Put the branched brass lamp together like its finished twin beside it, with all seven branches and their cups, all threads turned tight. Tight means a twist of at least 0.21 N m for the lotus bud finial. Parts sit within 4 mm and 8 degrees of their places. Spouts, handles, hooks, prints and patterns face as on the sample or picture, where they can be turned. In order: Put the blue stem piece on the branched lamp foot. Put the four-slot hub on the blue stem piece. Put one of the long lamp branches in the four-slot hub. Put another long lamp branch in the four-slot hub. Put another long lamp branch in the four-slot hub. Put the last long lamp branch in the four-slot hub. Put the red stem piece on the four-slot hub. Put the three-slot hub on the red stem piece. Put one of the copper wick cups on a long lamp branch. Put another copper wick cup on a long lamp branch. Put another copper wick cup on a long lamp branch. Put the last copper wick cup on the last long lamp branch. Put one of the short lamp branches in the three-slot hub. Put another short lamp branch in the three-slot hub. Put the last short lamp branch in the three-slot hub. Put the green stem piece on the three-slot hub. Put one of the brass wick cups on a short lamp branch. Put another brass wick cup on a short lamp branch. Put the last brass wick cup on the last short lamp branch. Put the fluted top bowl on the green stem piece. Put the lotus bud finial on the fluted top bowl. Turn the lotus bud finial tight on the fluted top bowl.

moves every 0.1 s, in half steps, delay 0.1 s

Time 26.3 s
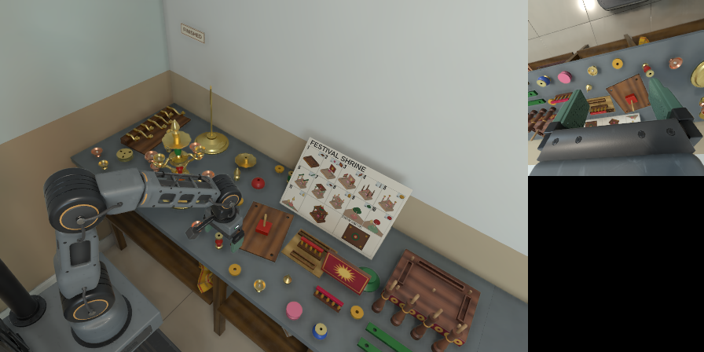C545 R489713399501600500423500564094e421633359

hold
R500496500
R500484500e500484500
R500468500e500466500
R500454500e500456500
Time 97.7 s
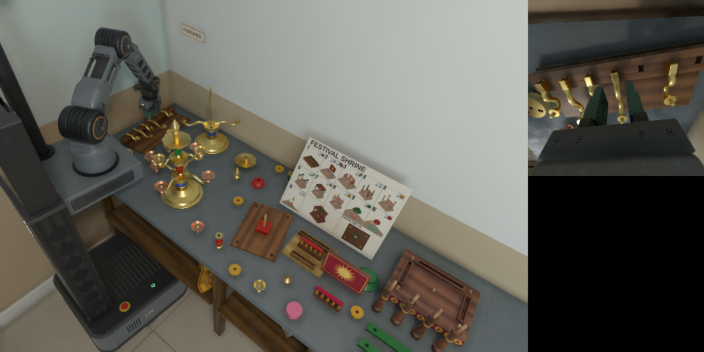C545 R384759605488599507548499588030e380644549

R500514500500502500500
R500530500500504500500
R500540500
R500538500
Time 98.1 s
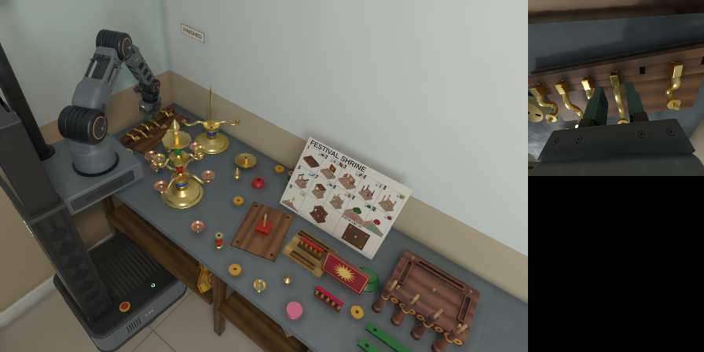C545 R384762605488599508549499587030e380646550

R500532500
R500522500
R500512500
hold
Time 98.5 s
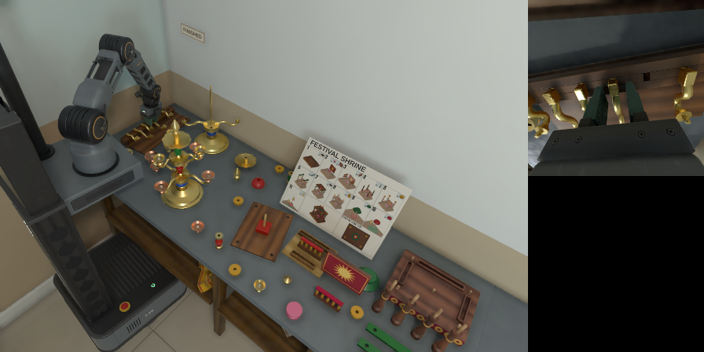C545 R384769605488599508550499587030e381651552

hold
R500500500500500500470
hold
hold
hold
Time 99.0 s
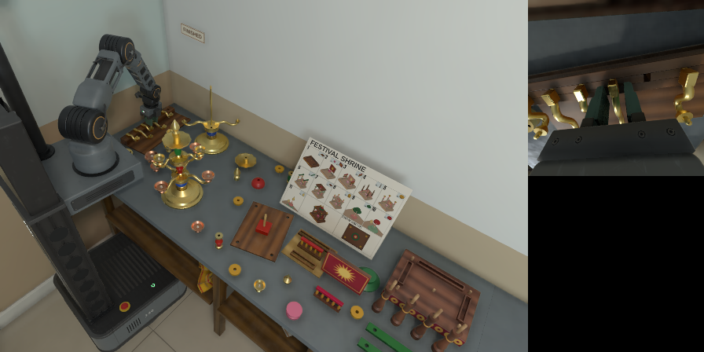C545 R383769605488599508550499587026e381651553

hold
hold
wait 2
R500480500500500500504
R500458500
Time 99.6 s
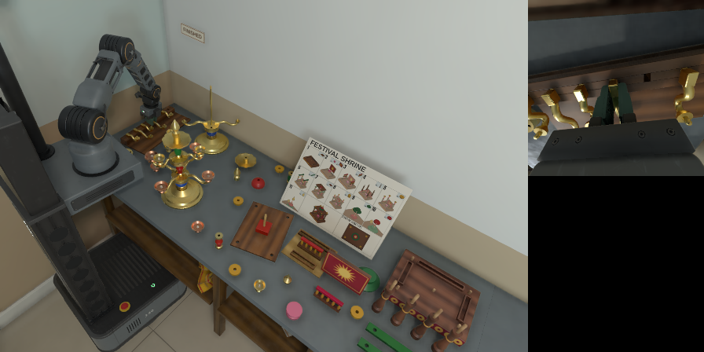C545 R383769605488599508550499587011e381651553

R500444500
R501442498501498503500
R506442497502488505500
R514440496502478508500
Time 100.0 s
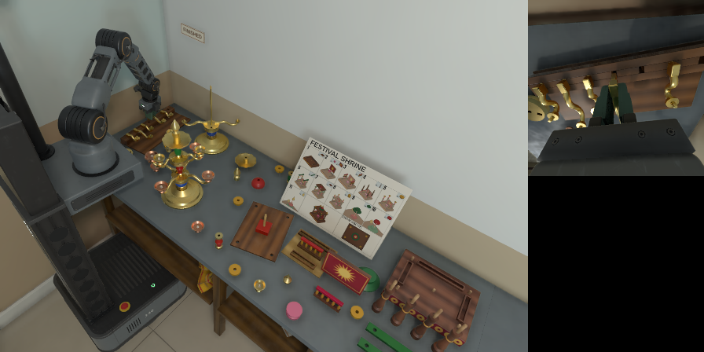C545 R383759605487599508549499587011e380644549

R524444493502470505500
R533448491501464503500
R538456489498462499500
R543460489497462496500
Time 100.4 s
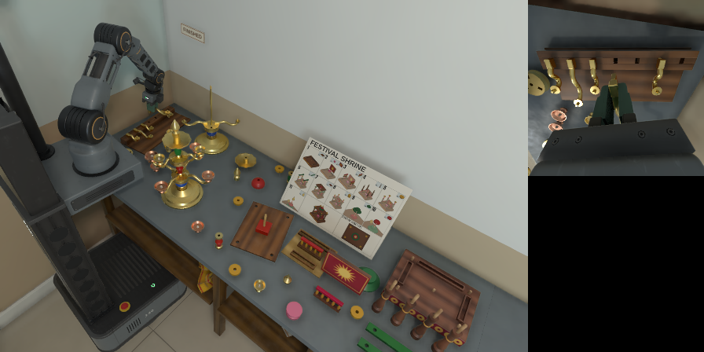C545 R388747604482598506530500595011e383637544

R543466489498464495500
R543470489500464496500
R544474490500462496500
R543478492500462496500
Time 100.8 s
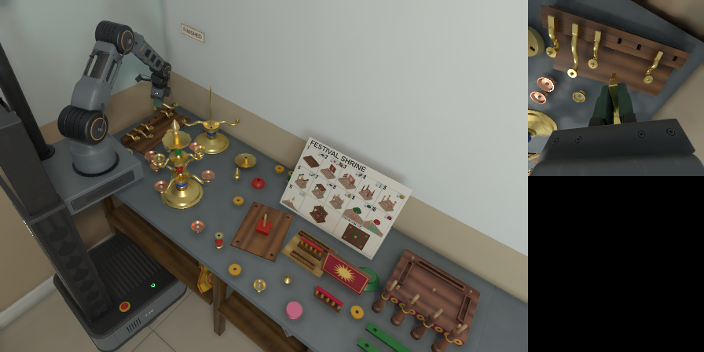C545 R397739601484599501503500600011e386635540

R542482494500462496500
R542484494500464496500
R542486494499464497500
R542490494499462497500
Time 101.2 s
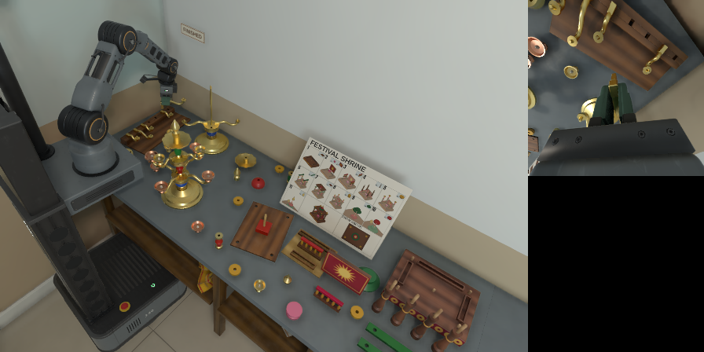C545 R405736600487599497479500598011e389634539

R541494496499462497500
R542494498501462498500
R542494498501464498500
R541496496501464498500
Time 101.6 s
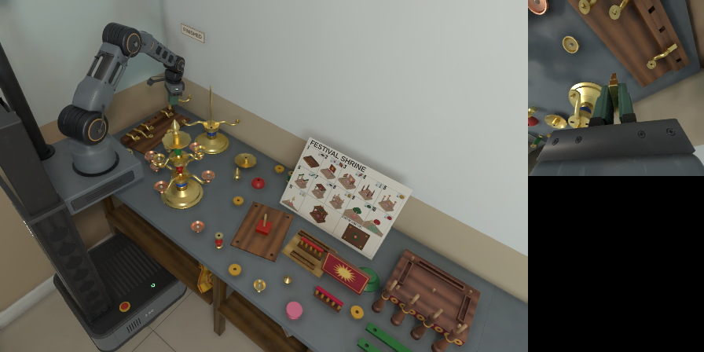C545 R415734599490599494450501586011e393636539

R541498496498462499500
R541500496498462499500
R541498496501462498500
R541498496500464500500
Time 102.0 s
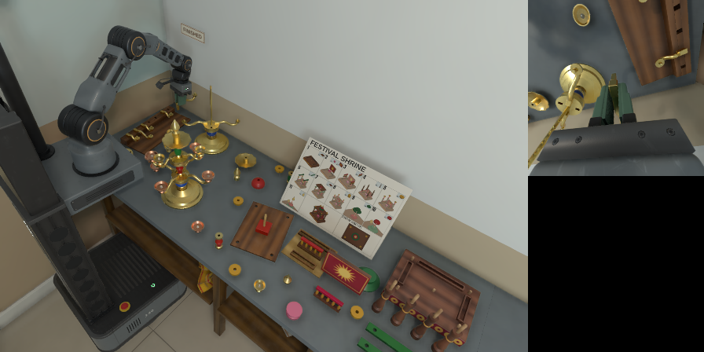C545 R423733599493599491430501572011e396638539

R542500494500464500500
R543502497500462500500
R542500494501462498500
R544502495499462497500
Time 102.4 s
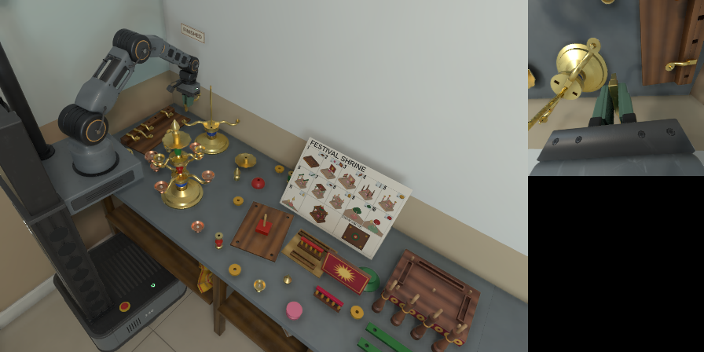C545 R433733598496599489412501547011e400641539

R546506496499464497500
R548510497500462500500
R549512495500462500500
R551514494500464500500
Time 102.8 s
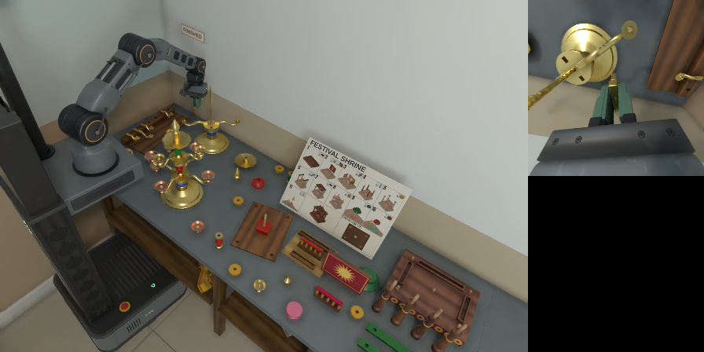C545 R443735597500599488402502521011e404644540

R550518496501466498500
R549518498501468498500
R538514498501476498500
R524512498500484500500
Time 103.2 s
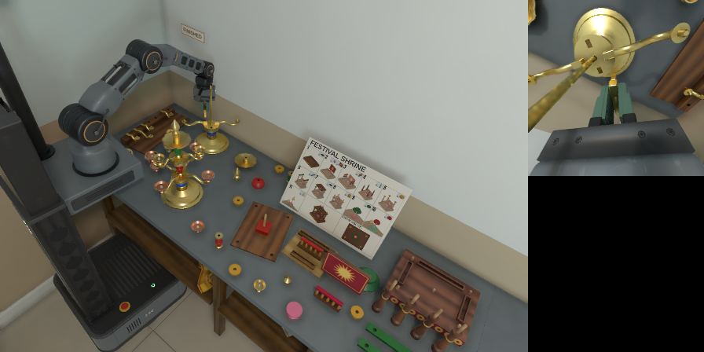C545 R454738596503599489400503495011e409650540

R512506500500492500500
hold
hold
hold
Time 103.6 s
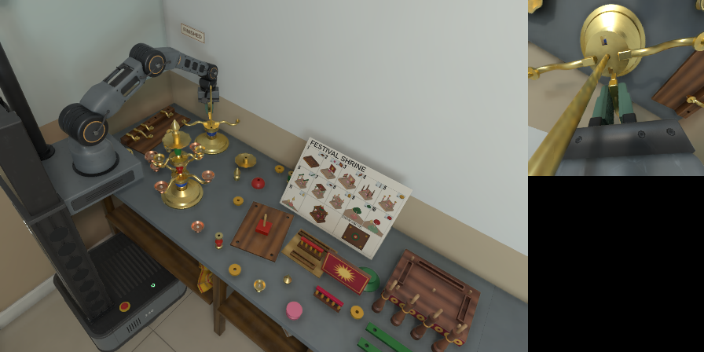C545 R457740596504599489401503488011e410653540

hold
R507506495500498500500
R512514491502496501500
R511518492
R506516497
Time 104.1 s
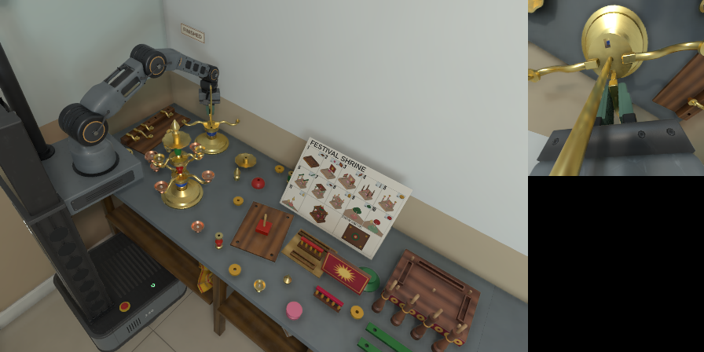C545 R458741595504599489401503486011e411653540

R503514499
R500512500
R500508500501500498500
hold
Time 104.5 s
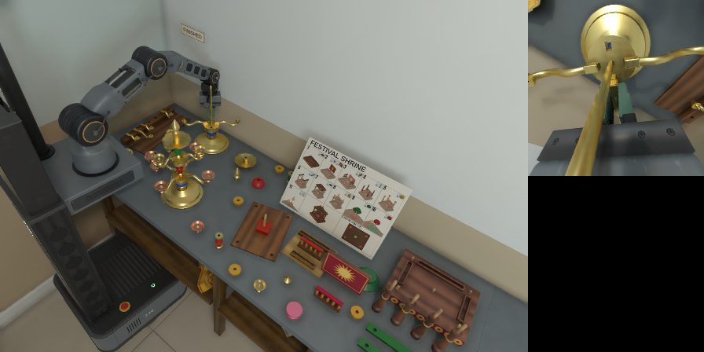C545 R459745595504599490401503486011e412655540

hold
hold
R502508501
R502516501
R502520501
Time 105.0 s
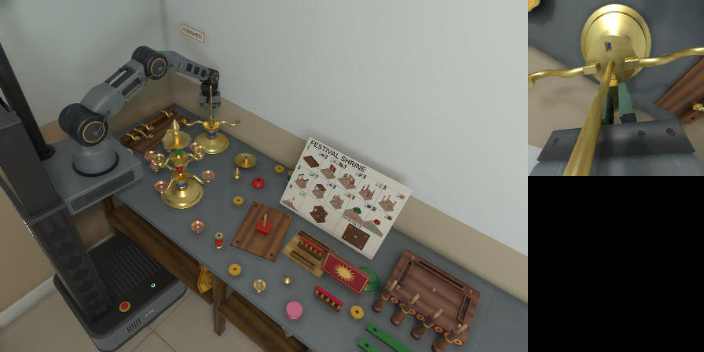C545 R459745595505599490401503486011e412655540

R502518501500500500519
R500510500
R500506500
R500502500
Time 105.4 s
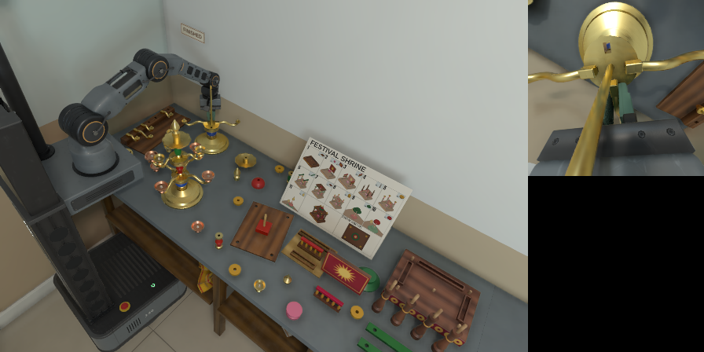C545 R459749595504599489401503486012e413658541

hold
hold
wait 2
R496480500
R491460500
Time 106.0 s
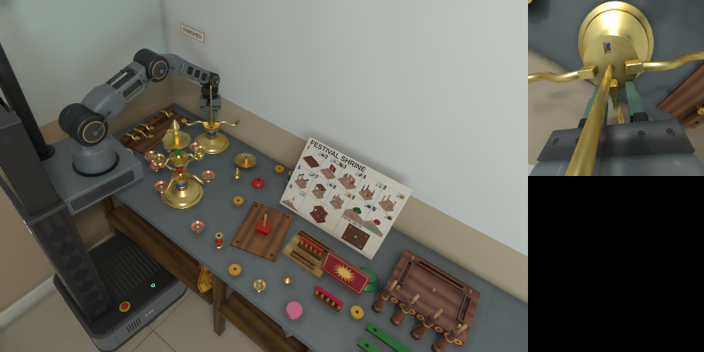C545 R459749595505599490401503486030e413658541

R482452499504494500500
R469458501508486502500
R446464506511476504500
R423476510513470505500
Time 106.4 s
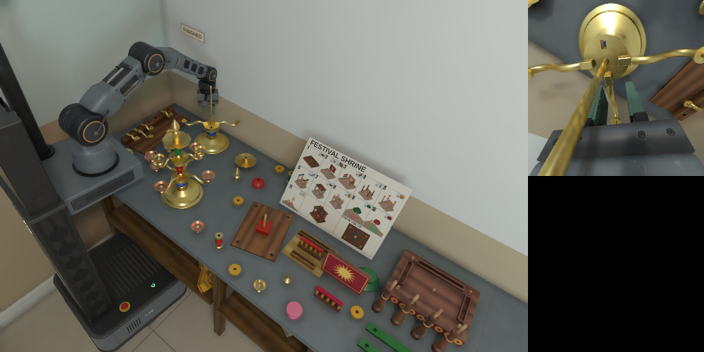C545 R455740595505600493402503481030e410649539

R408500513512466507500
R404522513512466507500
R408538517511466509500
R413544520511466509500
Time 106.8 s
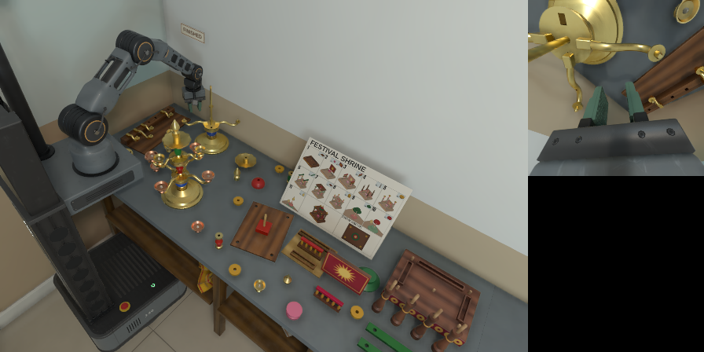C545 R437740597501600503409502459030e402640538

R421546522511468509500
R432544519511472509500
R451534514508480507500
R467522509504486505500
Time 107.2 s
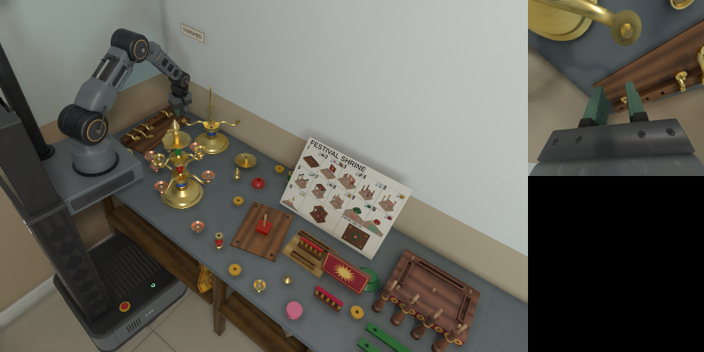C545 R420749601494599510421501439030e397641541

R484510505503492504500
hold
R500500500
hold
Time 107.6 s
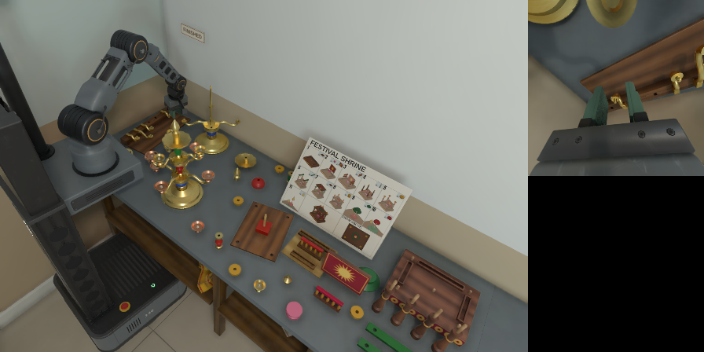C545 R416752602490599512425501434030e396643543

B499500500
B491500499
B476500497
B461500497
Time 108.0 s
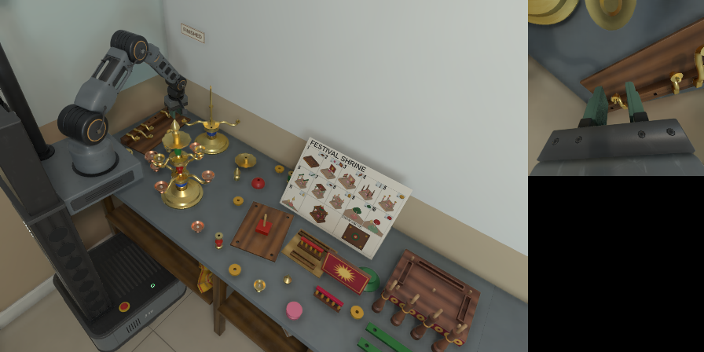C545 R416752602490599512425500434030e396643542

B451499501
B448499501
B451499499
B461499498
